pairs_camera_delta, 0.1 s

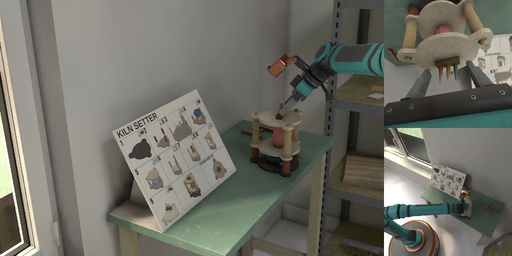R 317 -69 1687, -55 66 51, -36 36 -86, 76. Camera 789, -3 -93 -37

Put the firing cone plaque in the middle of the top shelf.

position x=+32 y=-29 z=-25 grip=+34
